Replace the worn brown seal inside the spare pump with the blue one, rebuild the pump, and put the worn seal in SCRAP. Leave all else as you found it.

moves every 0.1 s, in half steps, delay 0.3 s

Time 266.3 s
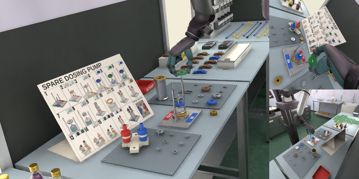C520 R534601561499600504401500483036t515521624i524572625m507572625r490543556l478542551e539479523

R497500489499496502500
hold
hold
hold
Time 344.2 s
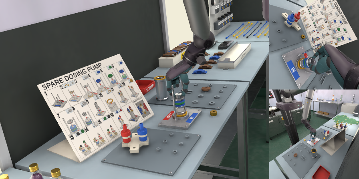C520 R528620553502599517401500511012t514526624i516563625m507543565r490540558l479540553e537488519

R501500498510598494500
R502500496505574498500t501515496r500501499l500501499
R502500496502538501500t500508498i500494498
R504500497499502502500t500499500i500499500m500500501r500499500l500499500
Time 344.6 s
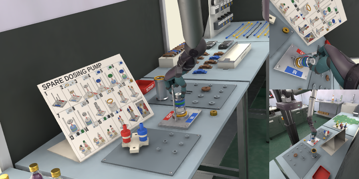C520 R528620553519595523423500564013t517526624i516563625m507545563r490541557l478541552e535490493

R507500499497468501500t501497500i501500500r500499501l500499501
R509498500496436503500t501496500i501502500
R507498499493412505500t500497500e485456665
R504498497485400510500t500499500
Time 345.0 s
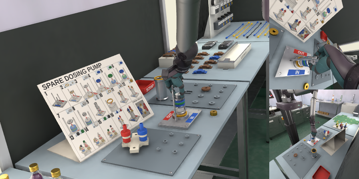C520 R528620553523595520435500576015t517526624i516566625m507545563r490541557l478540551e537494480

R501498494477394513500t499500500i499502500m500499503r500500502l501500502e508482677
R504498493470394509500i499502500m500499506r500498503l501499504
R505496496467394507500i499502500m500499507r500499505l500499503e525500646
R505496498465394501500t499504500i500497500m499500508r500500507l500499506e523510613
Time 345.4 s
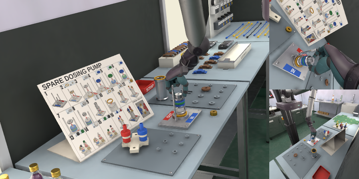C520 R529620554510597524407501536018t517523624i516567625m507544564r490541558l478540552e535488506

R507496499465388497500
R509498500468388492500t499499500i500496500l501500503
R511498501477414492500t499503500i500499500
R512498500488448493500t500508499i500496499m500500498r500500498l501500498
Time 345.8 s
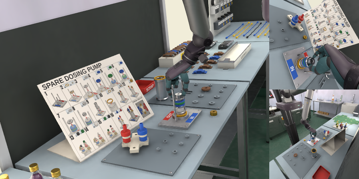C520 R527620553498600509402500478016t516524624i515567625m506543574r490540565l478539559e538489525

R511498497495482497500t501514497i501489497m500500497r500500497
R507498495502510501500t501514496i502487496m500500497r500500497l501500497e498498495
R504498493509548505500i502485496m500500497r500500497e497484485
R502498492519582508500t502512497m500500497r500500497l501500497e496470475
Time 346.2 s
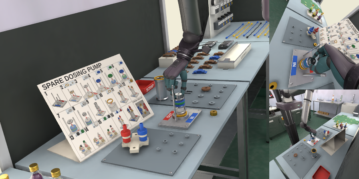C520 R528620553500600499417500445012t515528624i515566625m506544573r490540564l479539558e539492530

R502498492524600506500m500500497r500500497e493466462
R502498492528606504500t503514497i502488497m500500497r500500497l500500498e483476427
R502500492530606498500m500500497r500500497l500500498e474490381
R501500494530606496500e472500346
